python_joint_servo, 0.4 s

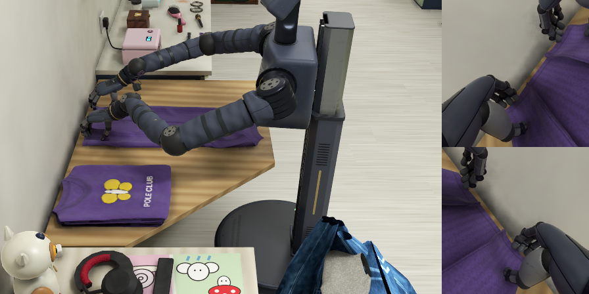R joints 67 32 -77 69 49 -34 20, 738 -164 744, 28 0 -96, 86 44 25, 38, tips 15 21 124, 21 74 125, 4 74 125, -12 75 122, -27 76 109. L joints 65 14 -77 71 21 -56 52, 710 23 744, 27 7 -96, -94 25 -25, 39, tips 14 -20 124, 21 -74 126, 4 -74 125, -12 -75 121, -27 -76 110. Torso joints 558. Base. Camera 123 1641 1859, 6 -82 -57, -100 -9 2
right.servo_j([1.166, 0.564, -1.341, 1.201, 0.857, -0.601, 0.343])
right.gripper.move(0.038)
right.move_thumb(0.015, 0.021, 0.124)
right.move_index(0.021, 0.074, 0.125)
right.move_middle(0.004, 0.074, 0.125)
right.move_ring(-0.012, 0.075, 0.122)
right.move_little(-0.027, 0.076, 0.109)
left.servo_j([1.137, 0.253, -1.338, 1.236, 0.375, -0.984, 0.909])
left.gripper.move(0.039)
left.move_thumb(0.014, -0.020, 0.124)
left.move_index(0.021, -0.074, 0.126)
left.move_middle(0.004, -0.074, 0.125)
left.move_ring(-0.012, -0.075, 0.121)
left.move_little(-0.027, -0.076, 0.110)
torso.move(0.558)
base.move(0.000, 0.000, 0.000)

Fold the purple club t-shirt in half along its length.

right.servo_j([1.213, 0.526, -1.359, 1.127, 1.049, -0.715, 0.213])
right.gripper.move(0.043)
right.move_thumb(0.016, 0.016, 0.125)
right.move_little(-0.027, 0.077, 0.109)
left.servo_j([1.160, 0.231, -1.310, 1.174, 0.559, -1.020, 0.798])
left.gripper.move(0.043)
left.move_thumb(0.015, -0.016, 0.124)
left.move_little(-0.027, -0.077, 0.110)
